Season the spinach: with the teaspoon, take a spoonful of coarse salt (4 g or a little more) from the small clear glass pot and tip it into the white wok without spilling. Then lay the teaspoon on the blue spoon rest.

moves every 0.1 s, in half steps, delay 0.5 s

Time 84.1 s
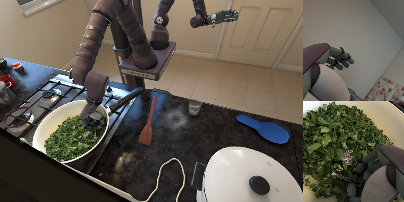C548 R426657350522596480402521497000t517534621i518544624m507535575r491532565l478533559e461547437 L602603498510491401410541487114t515524637i521391641m504391641r487390636l472389618e550547590

Rr500501498
Rm500502498r500502498l499501498
hold
hold
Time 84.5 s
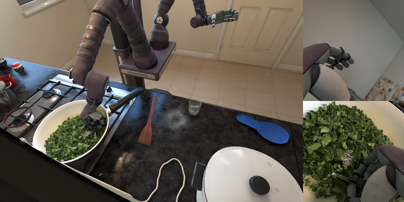C548 R426657350522596480402521497000t517534621i518544624m507535569r491534561l478534555e461547437 L602603498510491401410541487114t515524637i521391641m504391641r487390636l472389618e550547590

hold
hold
hold
hold
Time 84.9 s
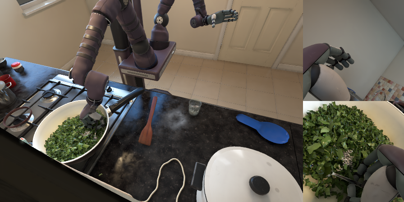C548 R426657350522596480402521497000t517534621i518544624m507537566r491536558l477535552e461547437 L602603498510491401410541487114t515524637i521391641m504391641r487390636l472389618e550547590

hold
hold
hold
hold
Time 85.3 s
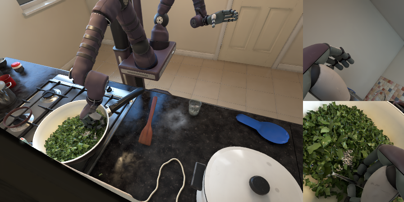C548 R426657350522596480402521497000t517534621i518544624m507537566r491536557l477535552e461547437 L602603498510491401410541487114t515524637i521391641m504391641r487390636l472389618e550547590

hold
hold
hold
hold
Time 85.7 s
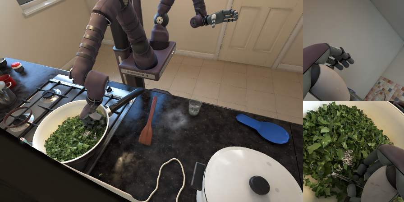C548 R426657350522596480402521497000t517534621i518544624m507537566r491536557l477535552e461547437 L602603498510491401410541487114t515524637i521391641m504391641r487390636l472389618e550547590

hold
hold
hold
hold
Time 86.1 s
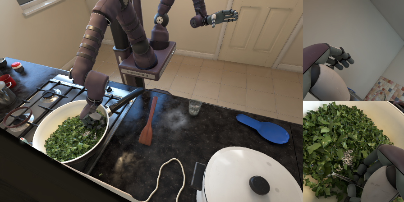C548 R426657350522596480402521497000t517534621i518544624m507537566r491536557l477535552e461547437 L602603498510491401410541487114t515524637i521391641m504391641r487390636l472389618e550547590

hold
hold
hold
hold
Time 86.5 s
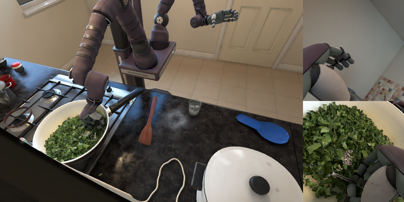C548 R426657350522596480402521497000t517534621i518544624m507537566r491536557l477535552e461547437 L602603498510491401410541487114t515524637i521391641m504391641r487390636l472389618e550547590

hold
hold
hold
hold
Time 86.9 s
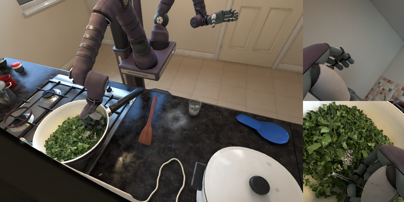C548 R426657350522596480402521497000t517534621i518544624m507537566r491536557l477535552e461547437 L602603498510491401410541487114t515524637i521391641m504391641r487390636l472389618e550547590

hold
hold
hold
hold
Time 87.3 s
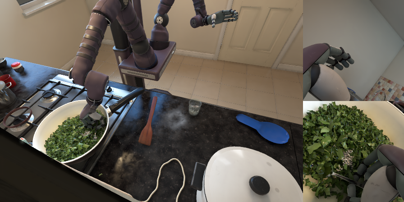C548 R426657350522596480402521497000t517534621i518544624m507537566r491536557l477535552e461547437 L602603498510491401410541487114t515524637i521391641m504391641r487390636l472389618e550547590

hold
hold
hold
hold
